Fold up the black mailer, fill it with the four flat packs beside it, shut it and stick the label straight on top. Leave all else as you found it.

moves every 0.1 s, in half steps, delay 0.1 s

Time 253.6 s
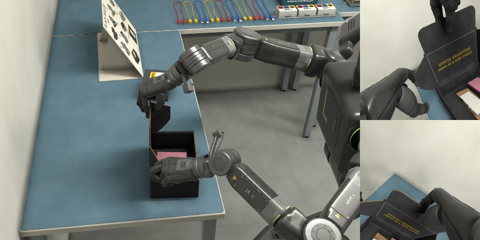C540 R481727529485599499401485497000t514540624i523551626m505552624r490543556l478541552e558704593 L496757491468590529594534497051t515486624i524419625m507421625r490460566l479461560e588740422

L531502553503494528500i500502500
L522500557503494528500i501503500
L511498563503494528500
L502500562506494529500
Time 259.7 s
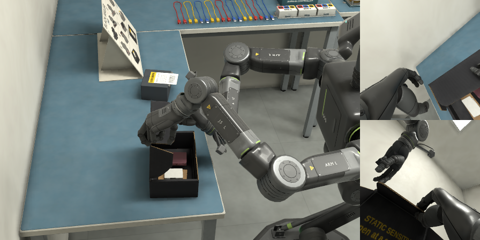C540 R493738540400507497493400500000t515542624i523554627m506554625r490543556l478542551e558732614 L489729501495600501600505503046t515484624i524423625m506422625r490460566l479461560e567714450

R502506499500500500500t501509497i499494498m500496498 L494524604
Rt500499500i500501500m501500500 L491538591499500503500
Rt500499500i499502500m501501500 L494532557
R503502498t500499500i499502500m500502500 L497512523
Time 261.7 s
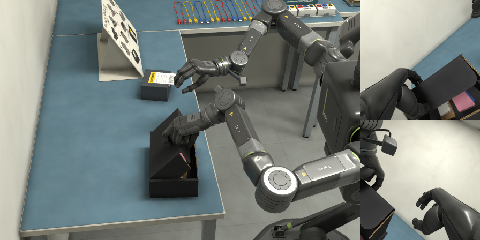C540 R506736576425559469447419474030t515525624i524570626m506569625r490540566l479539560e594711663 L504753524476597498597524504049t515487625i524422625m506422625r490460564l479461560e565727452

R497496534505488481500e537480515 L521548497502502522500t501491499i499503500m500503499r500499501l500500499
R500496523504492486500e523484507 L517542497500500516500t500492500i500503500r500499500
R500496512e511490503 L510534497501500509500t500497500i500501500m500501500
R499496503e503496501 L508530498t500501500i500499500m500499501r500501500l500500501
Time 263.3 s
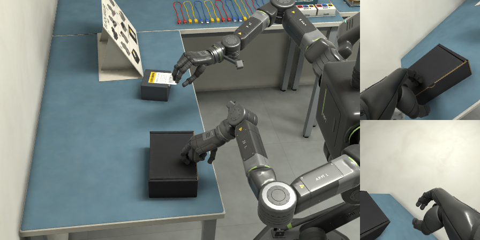C540 R506736584438571465439429465030t515525624i524570626m506569625r490540566l479539560e603707667 L520772524489599499599511503059t515491624i523417625m506418625r490460565l478461560e567737448

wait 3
R503496498 Lm500501500
hold
Lm500500501
R503496498
hold
hold
R500508512501508497500 L494476494501500502500m501499500
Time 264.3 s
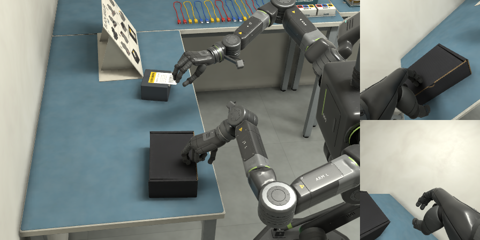C540 R506735584438571465439429465030t515525624i524570626m506569625r490540566l479539560e603706667 L520772524489599499599511503058t515491624i523417625m506419626r490460565l478461560e568737448

R498520524502516492500e504506502 L485450490501500506500t500497500i500503500m500503500r500499501l501500500e499470494
R495530538504526486500e502512503 L477428476501504509500t500491500i500508500m500509499
R495536547504532484500e499518503 L474426464499510510500t500488500i500512500m500513499
R494540552506536483500e497520502 L476442459499520505500t500488500i500512500m500512500r500500501
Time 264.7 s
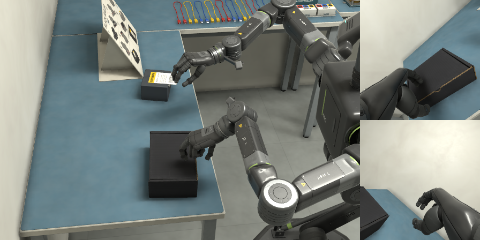C540 R506739589439574472432433470030t515525624i523570626m506569625r490540566l479539560e604707667 L518765523486599500599514502052t515488624i523420625m506422626r490460565l479461560e568733447

R493540551506536483500e494518501 L482462457498532501500t500489500i500505500m500505500
R493536544507532484500e489510497 L486478457499538498500t500497500i500505500m500503500
R493530539506528487500 L486482453499540498500t500497500
R497520530504522491500 L488486449498538497500t500498499m500502499
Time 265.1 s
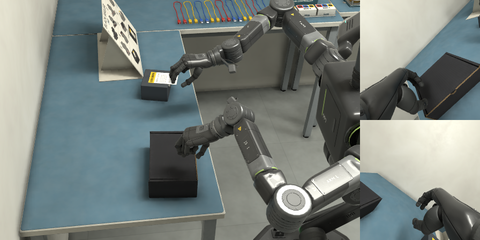C540 R504747599443581487421441484030t515525624i523570626m506569625r490540566l479539560e603711668 L514756516484599501598516487030t515476625i523431625m506432625r490460566l479461560e573729437

R497514523503516494500 L489488446498538497500t501486497i499506499m500507498r500500498l500500498
R500506512 L489490446498540497500t500498500i500501500m500501500r500499500l500500499
L488492444499540498500t501491498i500505499m500504499r500500499l500500498
R502498499500502500500 L487492443499538498500t500505501i501497500m500496501r500500501l500500501
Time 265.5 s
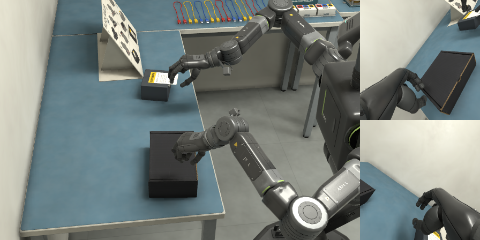C540 R503751605447585497416447494030t515525624i524570626m506569625r490540566l479539560e602711667 L511754505487599504590513458016t515468623i523436625m506437624r490460565l479461559e580729428

L487492443498538497500t500504501m500497501
R502498499500500500500 L488492444498540497500
R502498499 L489492446498540497500
L489492446498540497500
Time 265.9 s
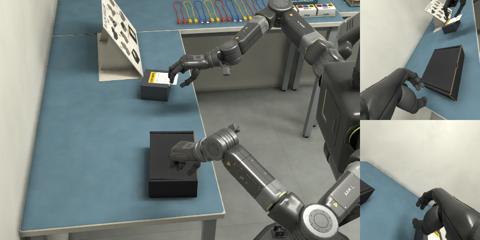C540 R503751605447585497415447495030t515525624i524570626m506569625r490540566l479539560e601711667 L508752494491599506576511436023t515472624i524434625m506434625r490460566l478461560e584730424

L488490444498540497500
L486490445499540498500
L487492447497538499500
L491492454497534499500
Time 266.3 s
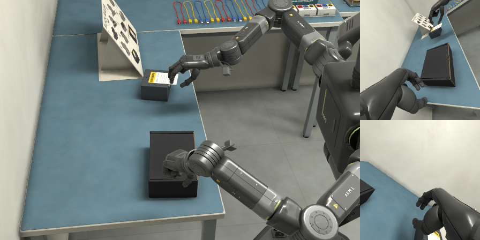C540 R503752605447585497415447495030t515525624i524570626m506569625r490540566l479539560e601711667 L505751484494600507558509419024t515473624i524433625m506434625r490460566l478461560e584730424

L493492460499530498500
L493494469499524498500e482484517
L496496477497516499500
L499496487497508499500
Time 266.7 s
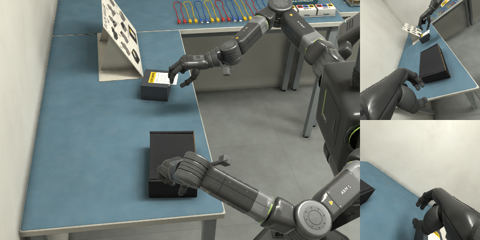C540 R503752605447585497415447495030t515525624i524570626m506569625r490540566l479539560e601711667 L503750475497600507537508408024t515473624i524433625m506434625r490460566l478461560e580729428

hold
hold
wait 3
L503498498
R501498502 L502498496
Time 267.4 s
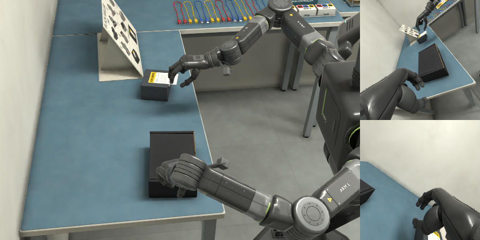C540 R503751605447585497415447495030t515525624i524570626m506569625r490540566l479539560e601711667 L503750473498600506534507406024t515473624i524433625m506434625r490460566l478461560e579728429

hold
hold
hold
B500499499
B499494489
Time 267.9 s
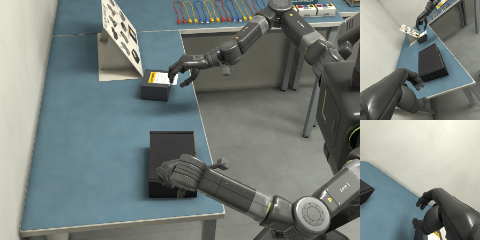C540 R503752605447585497415447495030t515525624i523570626m506569625r490540566l479539560e602711667 L503750473498600506534507406024t515473624i524433625m506434625r490460566l478461560e580728429

B496485471
B494477456
B493474450
B494476455
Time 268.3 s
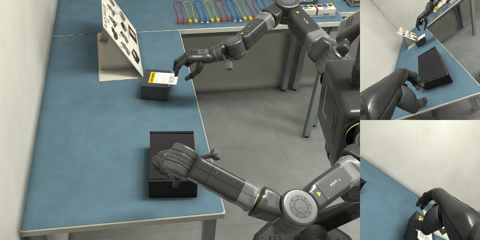C540 R509751621447585501415447501030t515525624i524570626m506569625r490540566l479539560e613711676 L499750488498600507527507404024t515473624i524433625m506434625r490460566l478461560e573728440

B496483470
B498493488
hold
hold
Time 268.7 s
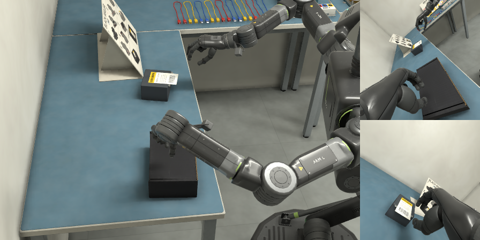C540 R521752644447585505416447510030t515525624i523570626m506569625r490540566l479539560e628711686 L497749513499600506517506402024t515473624i524433625m506433625r490460566l478461560e565728455

L502498499
hold
hold
hold
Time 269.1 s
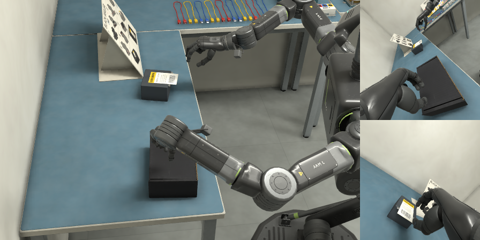C540 R520752641447585506416447509030t515525624i524570626m506569625r490540566l479539560e627711685 L497750510499600507518507402024t515473624i524433625m506433625r490460566l478461560e565728454

hold
hold
R497514499501500509500i500498499m500499500
R490532503501500518500t501505499i500496499m500497499r500500499l500500499
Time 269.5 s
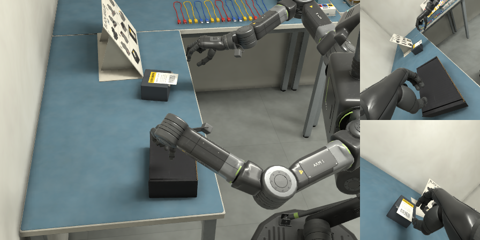C540 R520752642447585506416447509030t515525624i524570626m506569625r490540566l479539560e627711686 L497750511499600507518507402024t515473624i524433625m506433625r490460566l478461560e565728454

R484552505504500526500t500501500i500499500m500499500r499500500l501500500
R481560507503502533500t500503500i500498500m500498500r500500499
R480568505502500536500t500498501i500501501m500501501r500500501
R479566503503500537500i500501500m500501500e467554492
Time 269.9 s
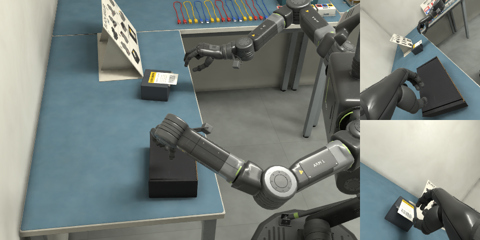C540 R516760643435575508425434508026t515527624i524567625m506567625r490540566l479539559e625719686 L497750511499600507518507402024t515473624i524433625m506433625r490460566l478461560e565728454

R473560502505500532500
R468552500504500526500
R457532502502500515500
R451514503
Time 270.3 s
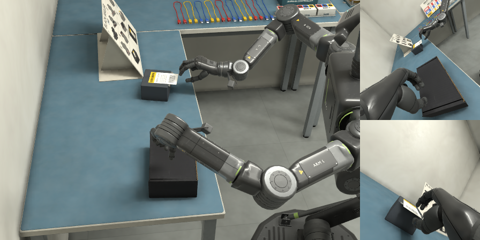C540 R510773644420560509441420507028t515526624i524568625m506568625r490540566l479539560e617729683 L497750511499600507518507402024t515473624i524433625m506433625r490460566l478461560e565728454

R454500504
R467498503
R485496502e487494494
R496494500
